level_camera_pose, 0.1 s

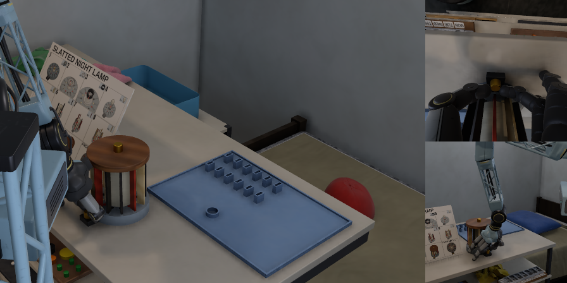R -267 1023 1366, 27 92 28, -68 -2 73, 15, tips 0 -21 157, 30 97 175, 0 17 159, -30 96 175. Base. Camera 1053, 3 51 86, 100 -5 0
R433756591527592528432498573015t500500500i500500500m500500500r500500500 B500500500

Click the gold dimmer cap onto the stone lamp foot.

R433757591527592528432498573000t500515493i500498501m500476487r500499500
